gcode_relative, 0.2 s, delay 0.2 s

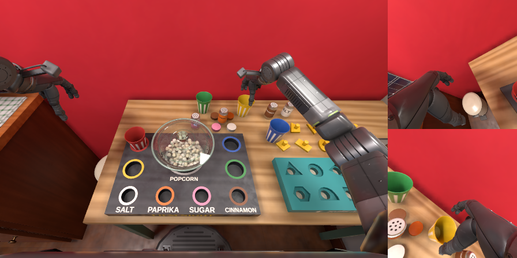R 635 -235 996, 0 0 -100, 100 7 0, 88, tips 15 -5 124, 23 98 125, 6 99 125, -10 40 66, -22 39 60. L 452 400 1108, 0 0 -100, -99 -17 0, 86, tips 15 3 124, 24 -98 125, 6 -97 125, -10 -40 66, -21 -39 59. Base. Head 0 52. Camera 68 1 1472, 62 0 -79, 0 -100 0

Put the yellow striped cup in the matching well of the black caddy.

T1 G91 G1 X-0.5 Y-0.3 Z-14.5 A0.0 B0.0 C0.0 S72.7
T1 M100 (thumb) 0.1 3.8 0.0
T1 M100 (index) 0.0 -3.2 0.0
T1 M100 (middle) 0.0 -3.3 0.0
T2 G91 G1 X0.0 Y0.0 Z0.0 A0.0 B0.0 C0.0 S85.4
